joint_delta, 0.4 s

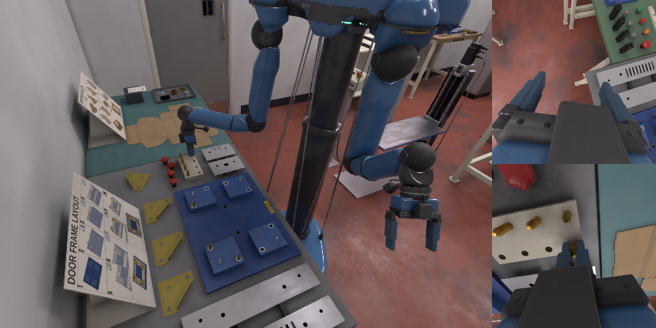R joints 61 -2 101 0 -99 -31, 247 -514 43, 0 0 -100, -50 -86 0, 11. L joints 37 -3 141 1 -103 -1, 394 446 288, 48 34 -81, 57 -82 0, 94. Torso joints 804. Base. Camera 956 311 861, -63 -43 -64, -58 81 3

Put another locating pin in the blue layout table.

R500501517500483500489 B500500500
